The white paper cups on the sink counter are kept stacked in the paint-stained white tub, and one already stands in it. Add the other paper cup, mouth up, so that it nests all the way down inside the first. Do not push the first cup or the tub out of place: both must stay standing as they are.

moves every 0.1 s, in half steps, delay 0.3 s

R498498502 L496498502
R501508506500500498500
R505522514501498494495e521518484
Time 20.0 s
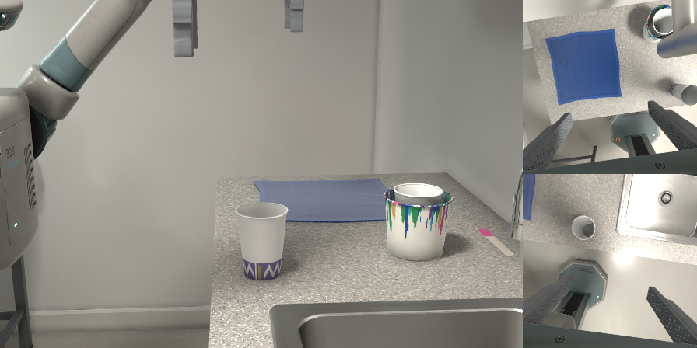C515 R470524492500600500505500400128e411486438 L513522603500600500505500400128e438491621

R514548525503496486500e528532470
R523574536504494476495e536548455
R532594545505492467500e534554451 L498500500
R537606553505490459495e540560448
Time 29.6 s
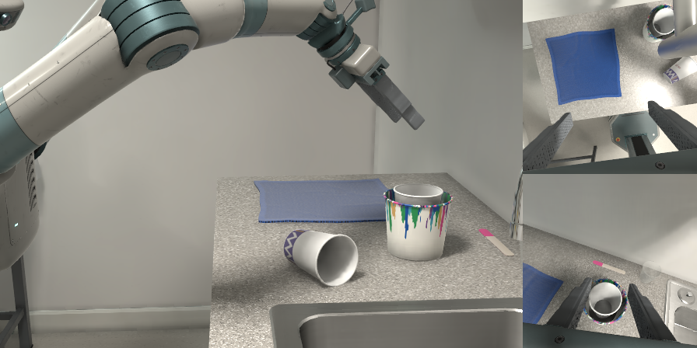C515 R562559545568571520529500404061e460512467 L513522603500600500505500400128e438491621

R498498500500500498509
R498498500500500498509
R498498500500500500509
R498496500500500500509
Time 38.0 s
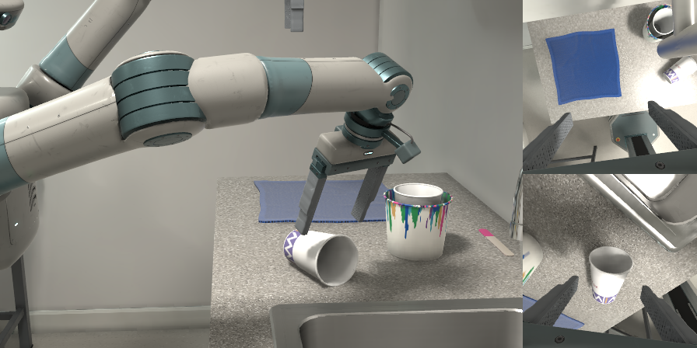C515 R525597515478591535416500446106e465534448 L513522603500600500505500400128e437490621

R500554502500504500500
R502570502500504500496
R500574502
R500568502500502500495e512532503
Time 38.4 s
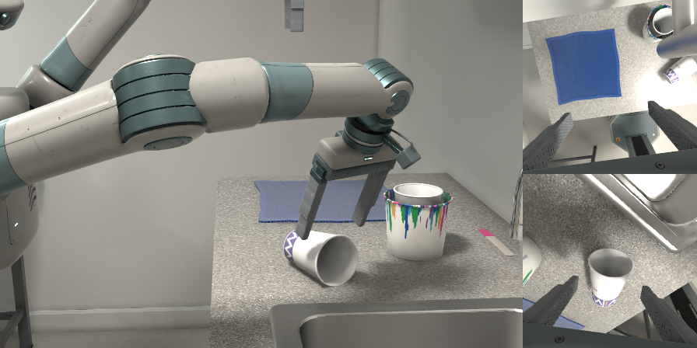C515 R525601515478591536415500447106e466536448 L513522603500600500505500400128e437490621

R498554502
R498538502
R496522502
hold
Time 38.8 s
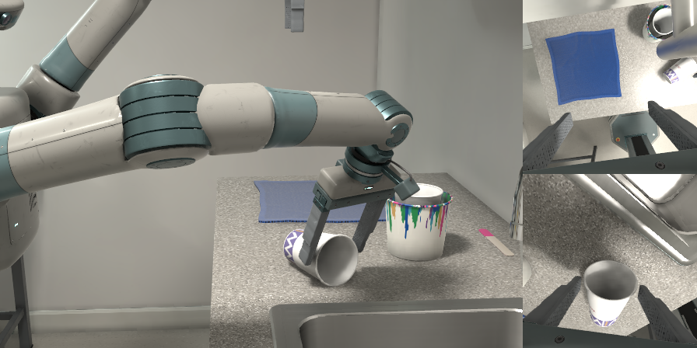C515 R525612515478591536414500449097e467541447 L513522603500600500505500400128e437490621

hold
hold
hold
hold
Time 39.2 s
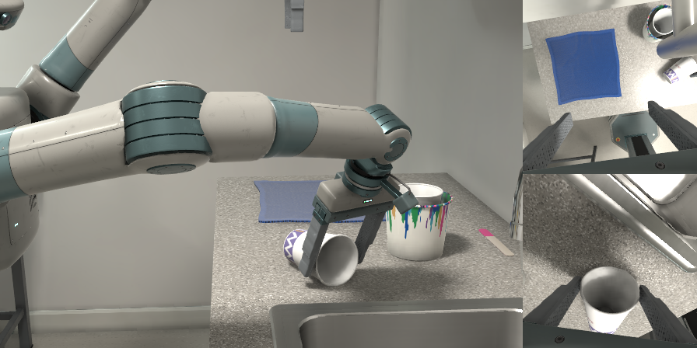C515 R525615515478591536414500449097e467542447 L513522603500600500505500400128e437490621

hold
hold
hold
R496498502498500498497
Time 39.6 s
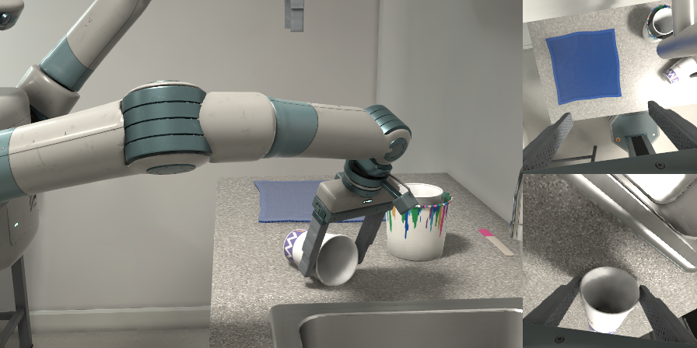C515 R525615515478591536414500449097e467542447 L513522603500600500505500400128e437490621

hold
R498496502500500500497
R498496500500500500500
R498496500500500500497
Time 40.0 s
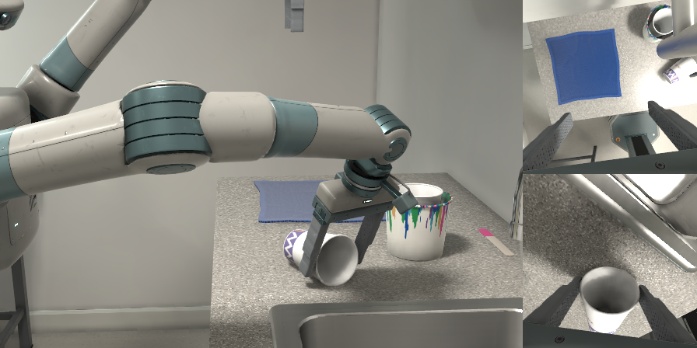C515 R525616515479591535414500449094e467542447 L513522603500600500505500400128e437490621

hold
R498498500500500500497
hold
R498498502500500500497
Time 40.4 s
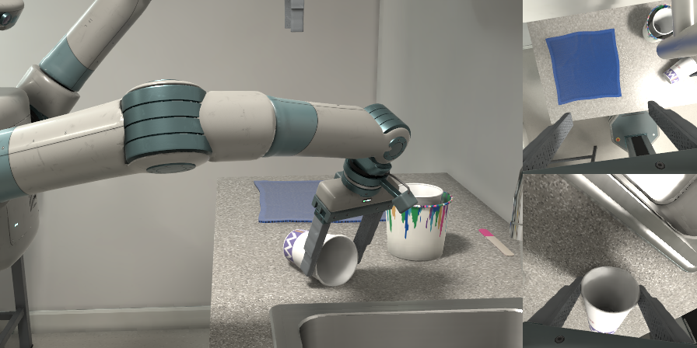C515 R525615515479591535414500449088e467542447 L513522603500600500505500400128e437490621

hold
hold
hold
R498498500500500500497
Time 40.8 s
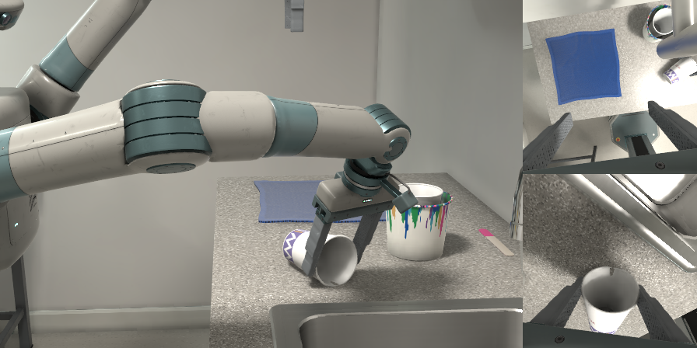C515 R525615515479591535414500449084e467542447 L513522603500600500505500400128e437490621

R498498500500500500496
R498498500500500500508
R496498500500500500508
hold
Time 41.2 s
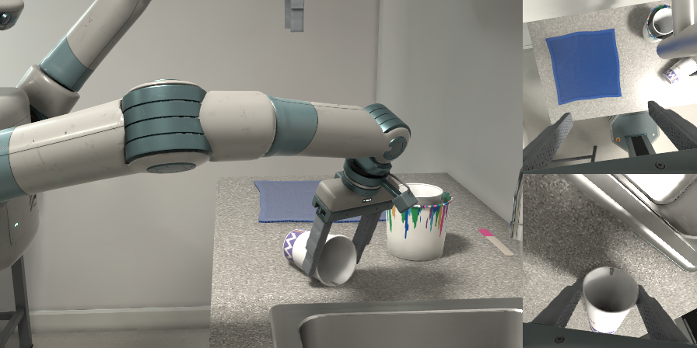C515 R525615515479591535414500449082e467542447 L513522603500600500505500400128e437490621

hold
R498498502500500500508
hold
R498498502
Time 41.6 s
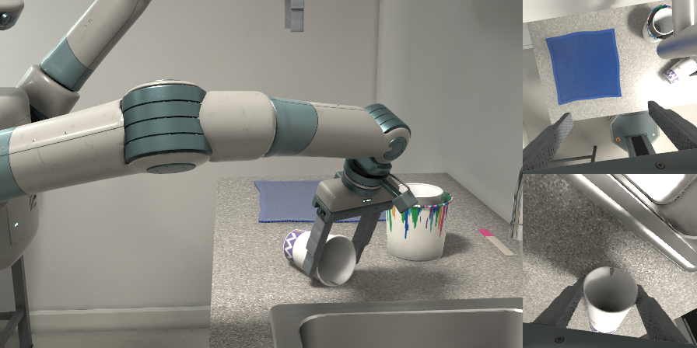C515 R525615515479591535414500449080e467542447 L513522603500600500505500400128e437490621

hold
R496498500500500500508
hold
hold
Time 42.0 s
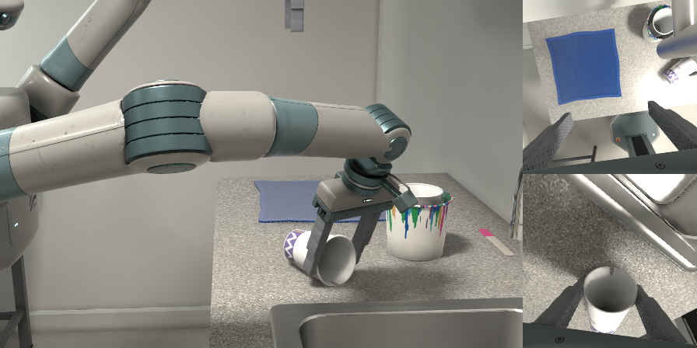C515 R525615515478591535414500449079e467542447 L513522603500600500505500400128e437490621

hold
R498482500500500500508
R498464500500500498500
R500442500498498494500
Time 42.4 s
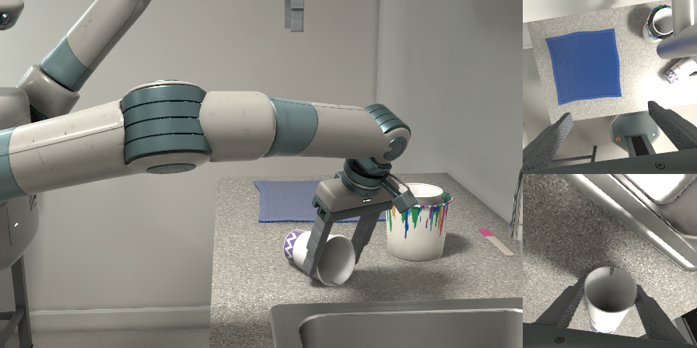C515 R525615515478591535414500449078e467542447 L513522603500600500505500400128e437490621

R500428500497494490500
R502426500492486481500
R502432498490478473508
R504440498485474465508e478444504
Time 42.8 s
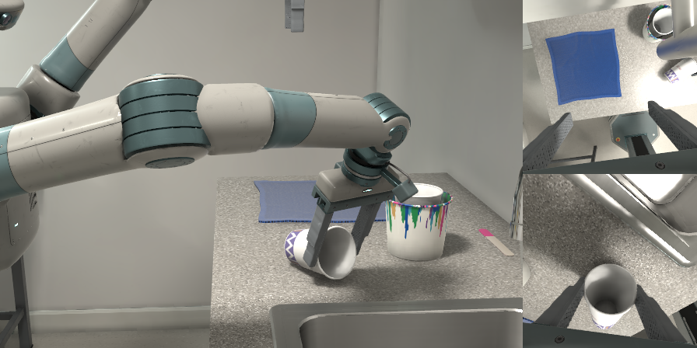C515 R525608515480592535415501448079e466538447 L513522603500600500505500400128e437490621

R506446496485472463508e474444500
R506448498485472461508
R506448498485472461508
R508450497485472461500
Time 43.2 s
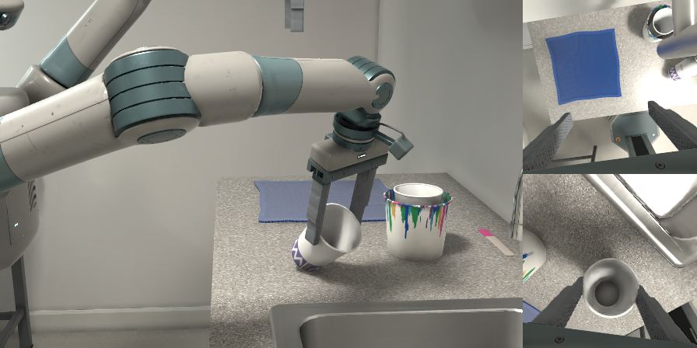C515 R526598514492596527423511437083e462529446 L513522603500600500505500400128e437490621

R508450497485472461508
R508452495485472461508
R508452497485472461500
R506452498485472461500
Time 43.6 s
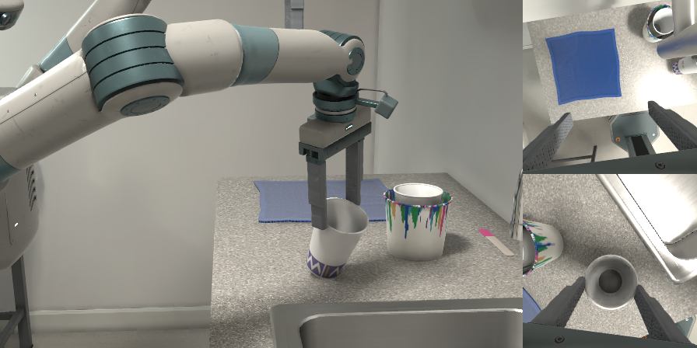C515 R528592514507598520436520426083e458523445 L513522603500600500505500400128e438490621

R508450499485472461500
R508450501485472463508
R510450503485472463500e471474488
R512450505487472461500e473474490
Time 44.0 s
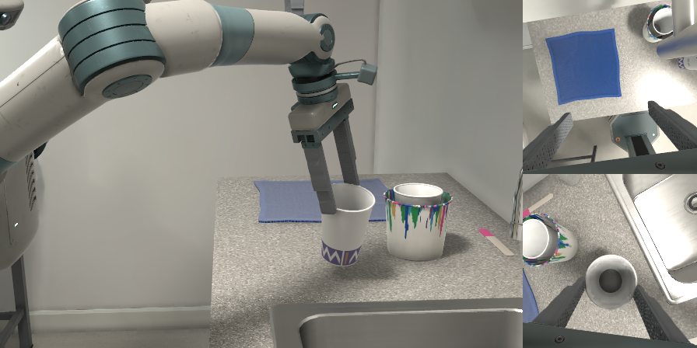C515 R529583513528595514455525414082e452516442 L513522603500600500505500400128e438490621

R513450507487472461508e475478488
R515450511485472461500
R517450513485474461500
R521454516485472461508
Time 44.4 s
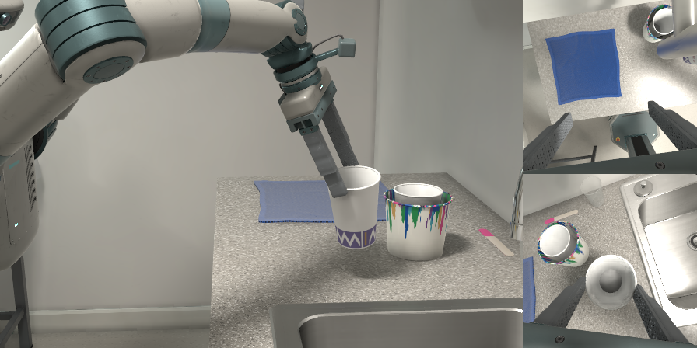C515 R532576514546588512475526407080e447512439 L513522603500600500505500400128e438491621

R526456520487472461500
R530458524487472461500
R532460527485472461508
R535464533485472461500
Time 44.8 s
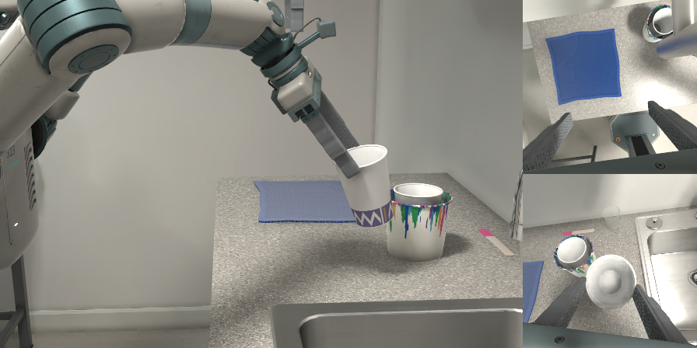C515 R535568516562578513495521402079e444510437 L513522603500600500505500400128e438490621

R537468537485472459500e509506507
R540474541485472461500
R542478543487474461508
R548484550489478469500
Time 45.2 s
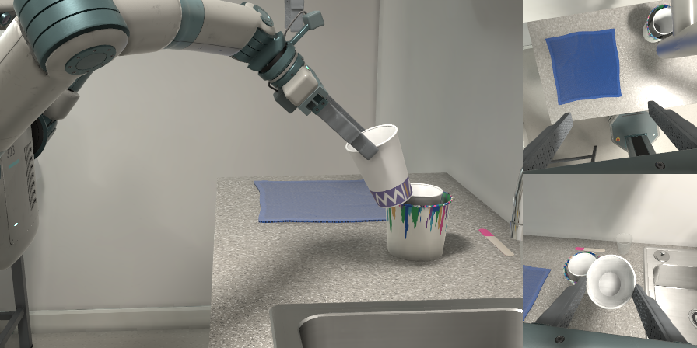C515 R540563520573566517511513402078e444510437 L513522603500600500505500400128e438490621

R559490557492484479500
R574496572
R588500587498496494508e564512599
R596502592e568514613
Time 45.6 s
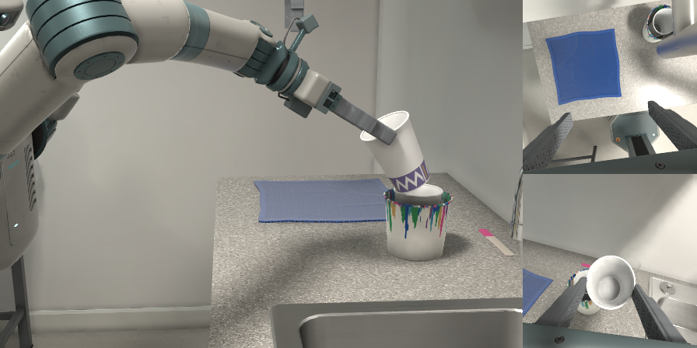C515 R548560527582552524527502404077e446512439 L513522603500600500505500400128e438491621

R594504592
R574508574
R553516552502500498508
R526514528
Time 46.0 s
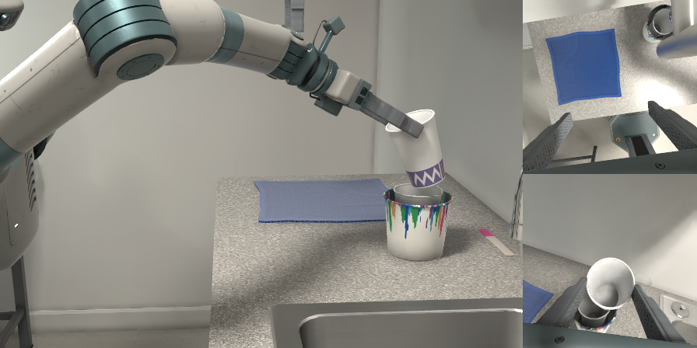C515 R562561540583550525529500404076e455514452 L513522603500600500505500400128e438491621

R511508511
hold
hold
R498498500500500500508
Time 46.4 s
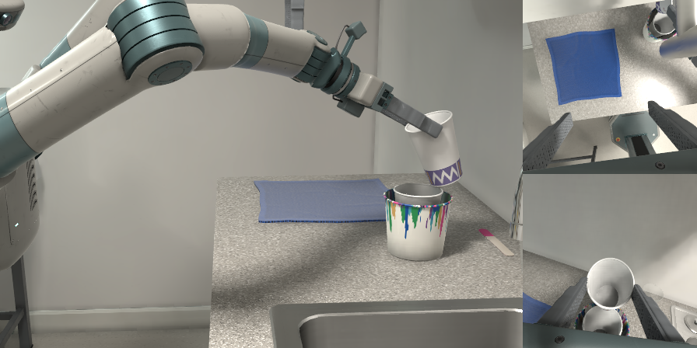C515 R571563548583550526529500404075e463517464 L513522603500600500505500400128e437490621

hold
R496498498498502504500
R494494499497502510500
R490492497495500516500
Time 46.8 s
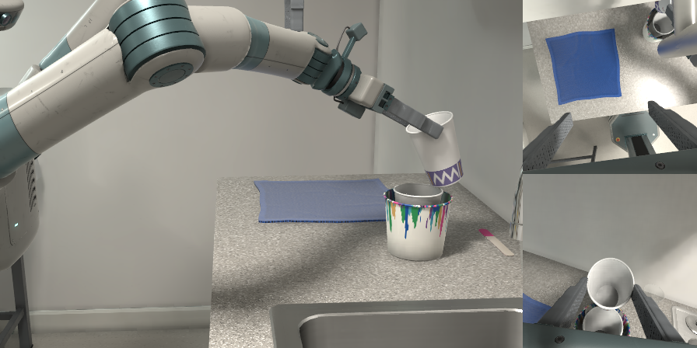C515 R571563548583549526530500404074e463517464 L513522603500600500505500400128e437491621

R486490497494500523500
R484490497494500527508
R482490498492500529500
R484492497493500531500
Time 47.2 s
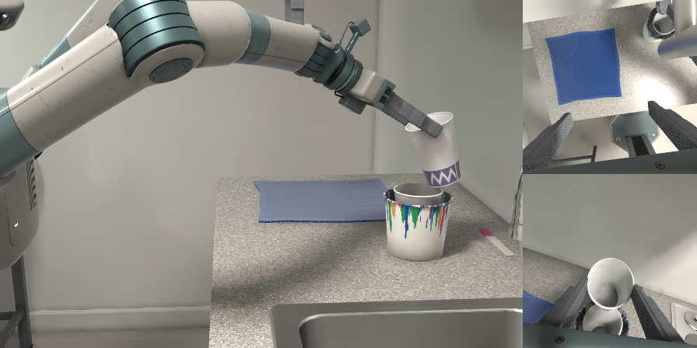C515 R570563548580555525529500404073e462516466 L513522603500600500505500400128e438491621

R482496498493500531500
R484498497494500529500
R486498497494500525500
R488498497496500518500
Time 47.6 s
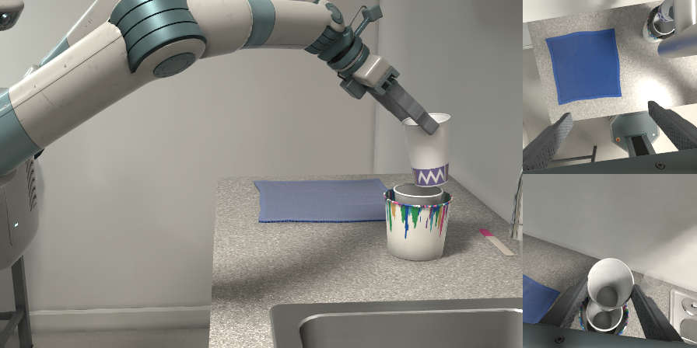C515 R568562547570568522529501404073e463515469 L513522603500600500505500400128e438491621

hold
hold
hold
hold
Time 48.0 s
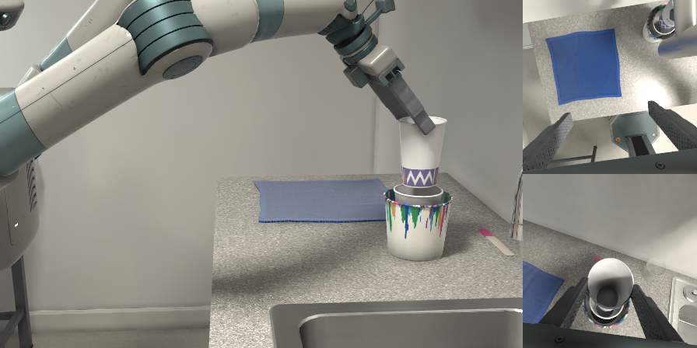C515 R566562547560577520529502404073e464516474 L513522603500600500505500400128e438491621

hold
hold
R498498498
hold
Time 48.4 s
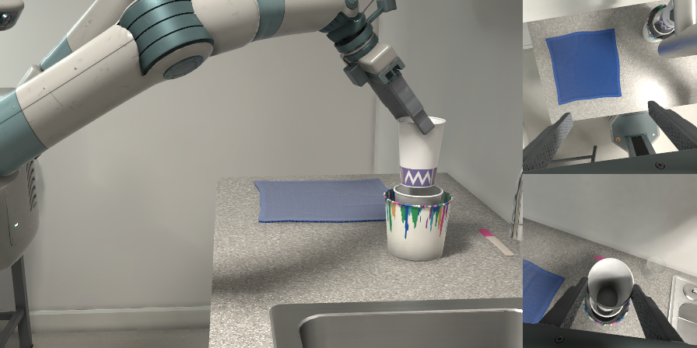C515 R566562547560578520529502404073e464516475 L513522603500600500505500400128e437490621

hold
R496516498
R496534498e506512498
R496558498e509518493
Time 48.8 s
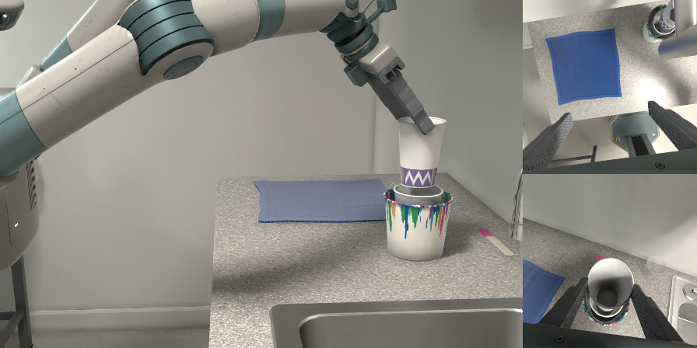C515 R566562547560578519529502404073e464516474 L513522603500600500505500400128e437491621

R498570498
R496578498
R498576500
R496564500
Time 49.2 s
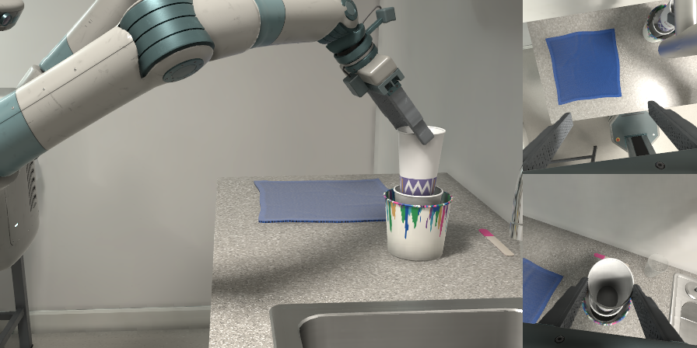C515 R566567547560578519528502404073e465517474 L513522603500600500505500400128e438491621

R496550500
R496538500
R496530500
R498518498
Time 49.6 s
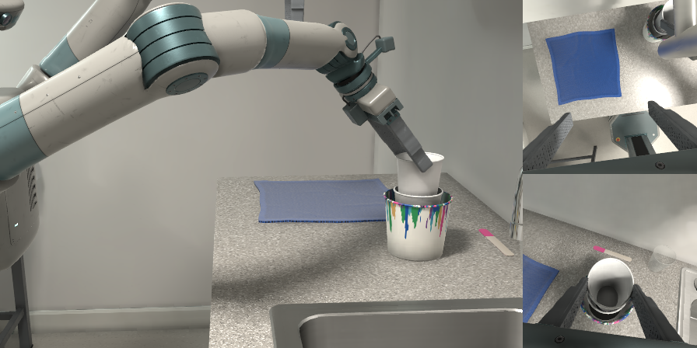C515 R566579546560578519528502404073e467521472 L513522603500600500505500400128e437490621

R498510498
hold
hold
hold
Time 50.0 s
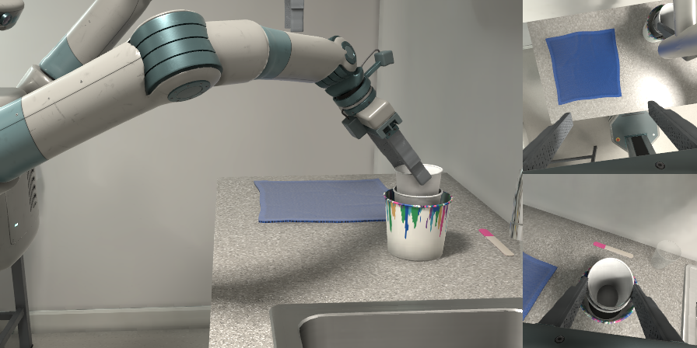C515 R566584546560578520529502404073e468523471 L513522603500600500505500400128e437490621

R498498500500500500533
hold
hold
hold
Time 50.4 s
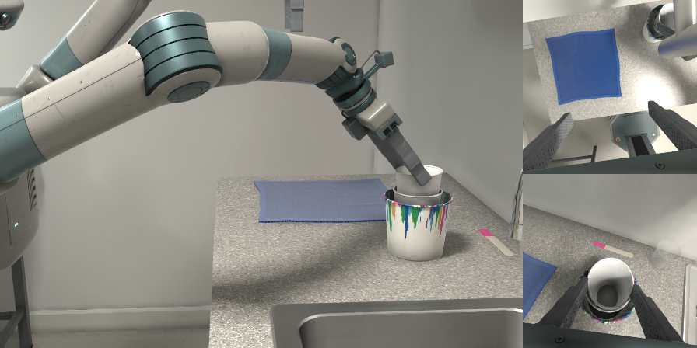C515 R566585546560578520529502404084e468523471 L513522603500600500505500400128e437490621

R492492499500500500504
R486480497
R473464492500500500505
R459444487
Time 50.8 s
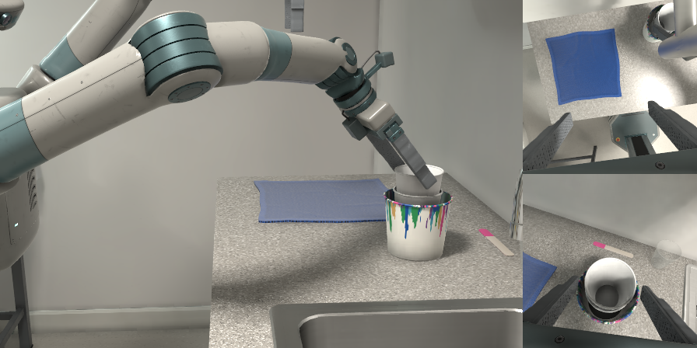C515 R566585546560578520529502404109e468523471 L513522603500600500505500400128e437490621

R440432481500500500504e465454469
R422428476e456446459
R413432473500500500505e450446452
R411440471
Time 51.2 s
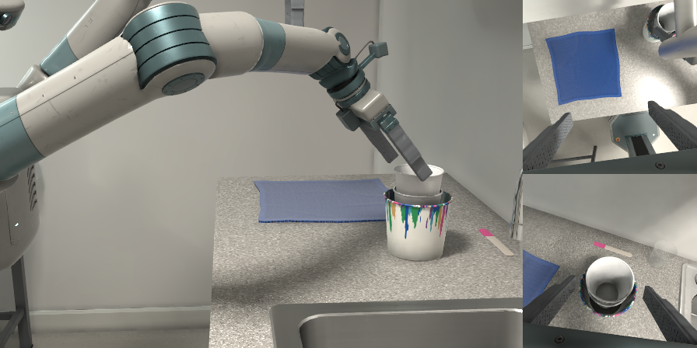C515 R562579545560578520528502404119e466521469 L513522603500600500505500400128e437490621

R422450474500500500504
R436462481
R457474488
R475486494
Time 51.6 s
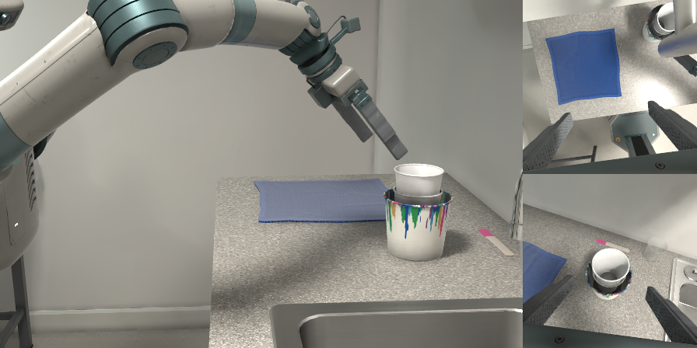C515 R548568540560577520528502404127e456510459 L513522603500600500505500400128e438491621

hold
hold
hold
hold
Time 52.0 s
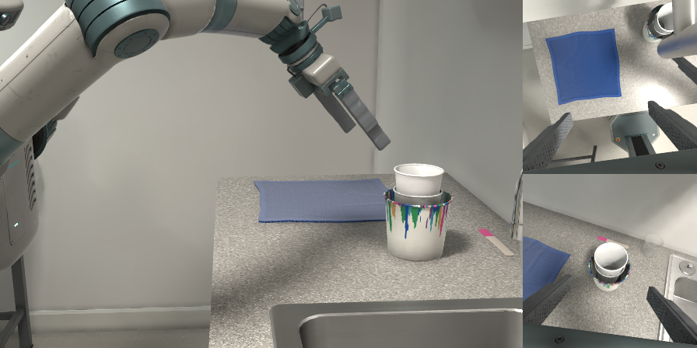C515 R542565539560577520529502404127e453508456 L513522603500600500505500400128e438491621

hold
hold
hold
hold
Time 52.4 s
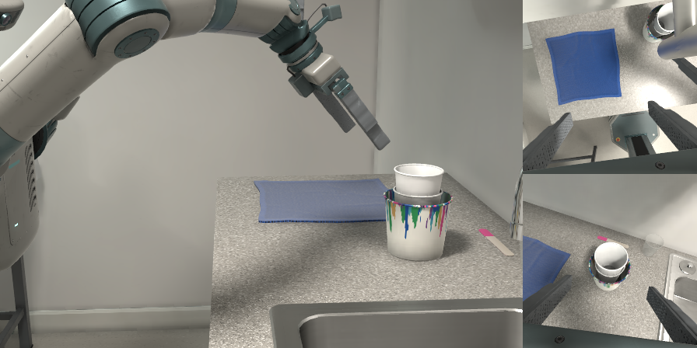C515 R542565539560577520529502404127e453507456 L513522603500600500505500400128e438491621

hold
hold
hold
hold
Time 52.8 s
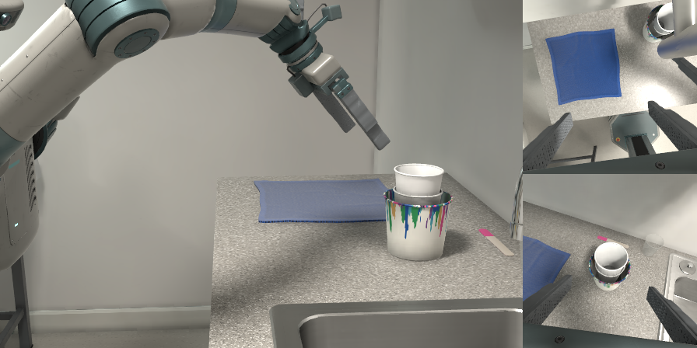C515 R542565539560577520529502404127e453507456 L513522603500600500505500400128e438491621

hold
hold
hold
hold
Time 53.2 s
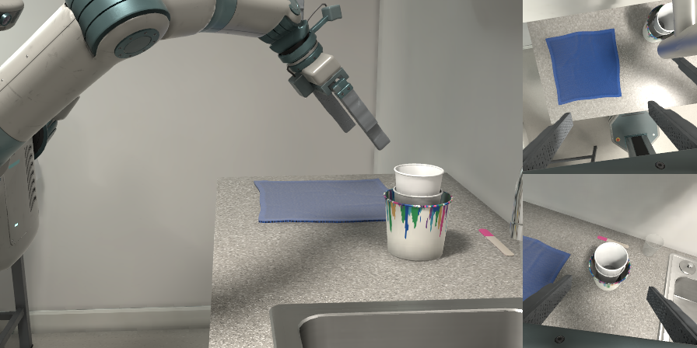C515 R542565539560577520529502404127e453507456 L513522603500600500505500400128e438491621

hold
hold
hold
hold
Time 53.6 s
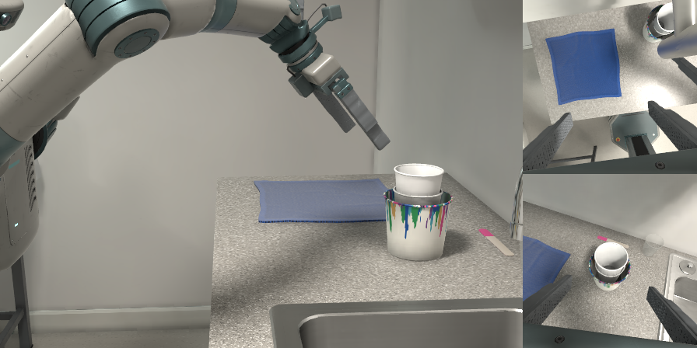C515 R542565539560577520529502404127e453507456 L513522603500600500505500400128e438491621

done
